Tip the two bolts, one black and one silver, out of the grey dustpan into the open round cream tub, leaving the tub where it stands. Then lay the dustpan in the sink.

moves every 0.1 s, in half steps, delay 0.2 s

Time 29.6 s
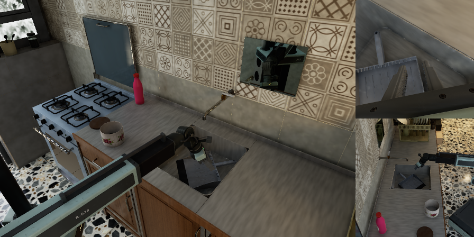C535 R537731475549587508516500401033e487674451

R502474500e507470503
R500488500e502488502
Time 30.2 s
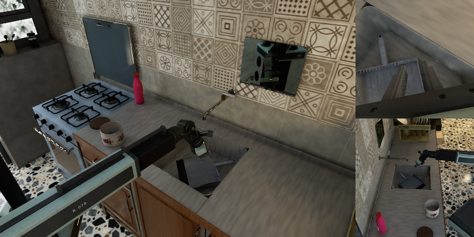C535 R537724475548588508516500401033e488665451

hold
hold
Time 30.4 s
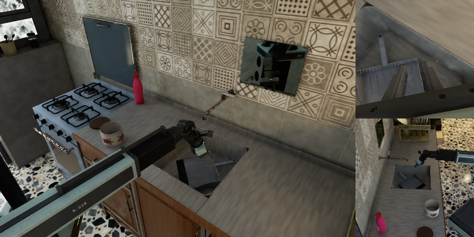C535 R537724475548587508516500401033e488665451

hold
hold
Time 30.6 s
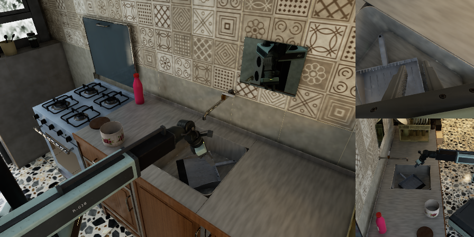C535 R537724475548587508516500401033e488665451

hold
hold
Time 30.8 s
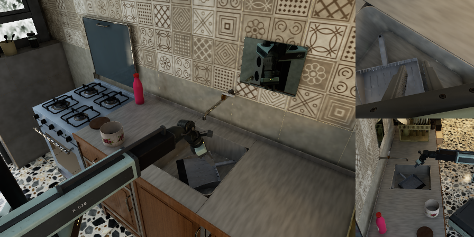C535 R537724475548587508516500401033e488665451

done
